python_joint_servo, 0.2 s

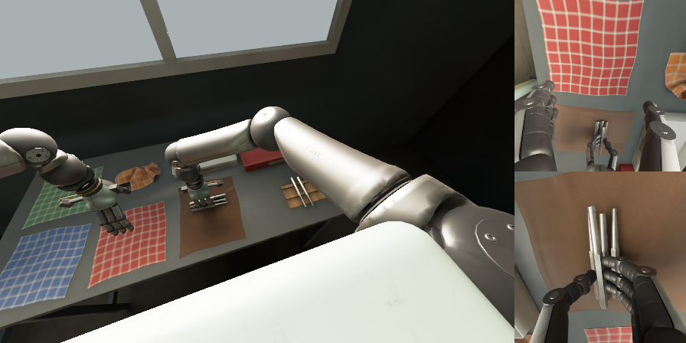R joints 82 -9 -114 64 -66 -1 -12, 525 89 860, 6 0 -100, -100 5 -6, 9, tips 0 -14 145, 23 12 146, 0 13 146, -23 13 147. L joints 110 54 -126 106 -68 5 -41, 498 340 986, 1 0 -100, 100 0 1, 126, tips 0 76 145, 23 -74 147, 0 -74 147, -23 -74 147. Torso joints 828. Base. Head -18 54. Camera 126 -20 1545, 56 -18 -81, -31 -95 0
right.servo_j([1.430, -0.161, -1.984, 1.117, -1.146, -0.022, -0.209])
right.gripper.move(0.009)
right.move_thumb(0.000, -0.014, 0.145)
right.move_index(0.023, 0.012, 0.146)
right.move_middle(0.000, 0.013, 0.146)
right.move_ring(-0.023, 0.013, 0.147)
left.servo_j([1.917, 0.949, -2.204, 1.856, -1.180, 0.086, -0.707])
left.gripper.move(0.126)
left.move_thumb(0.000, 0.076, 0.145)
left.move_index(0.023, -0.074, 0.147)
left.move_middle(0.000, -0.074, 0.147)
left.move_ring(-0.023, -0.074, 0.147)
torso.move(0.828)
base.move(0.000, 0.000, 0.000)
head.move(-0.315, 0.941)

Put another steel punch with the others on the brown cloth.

right.servo_j([1.425, -0.163, -1.988, 1.111, -1.141, -0.024, -0.212])
right.gripper.move(0.000)
right.move_thumb(0.000, 0.000, 0.139)
right.move_index(0.023, 0.002, 0.142)
right.move_middle(0.000, 0.005, 0.143)
right.move_ring(-0.023, 0.005, 0.144)
